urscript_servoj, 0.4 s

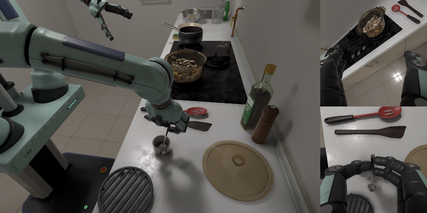R joints -14 51 -5 69 -14 66 0, 727 -34 107, 7 35 -93, 98 -18 0, 0, tips 0 -13 158, 15 9 159, -15 8 160. L joints 11 -34 -27 131 -3 37 -7, 370 503 309, 74 0 -67, -37 -83 -41, 152, tips 0 92 177, 15 -91 178, -15 -91 178. Torso joints 524. Camera 806 -479 581, -18 74 -64, 98 19 -6
servoj([-0.2437, 0.8856, -0.0873, 1.2070, -0.2359, 1.1561, 0.0004]) # right
rq_move(255) # right
set_thumb([0.000, -0.013, 0.158]) # right
set_index([0.015, 0.009, 0.159]) # right
set_middle([-0.015, 0.008, 0.160]) # right
servoj([0.1915, -0.5866, -0.4755, 2.2779, -0.0567, 0.6530, -0.1165]) # left
rq_move(0) # left
set_thumb([0.000, 0.092, 0.177]) # left
set_index([0.015, -0.091, 0.178]) # left
set_middle([-0.015, -0.091, 0.178]) # left
set_torso([0.524])

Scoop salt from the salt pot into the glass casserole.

servoj([-0.1270, 0.8247, 0.0785, 1.3464, -0.0008, 0.9773, -0.0461]) # right
set_thumb([0.000, -0.011, 0.157]) # right
set_index([0.015, 0.007, 0.158]) # right
set_middle([-0.015, 0.007, 0.160]) # right
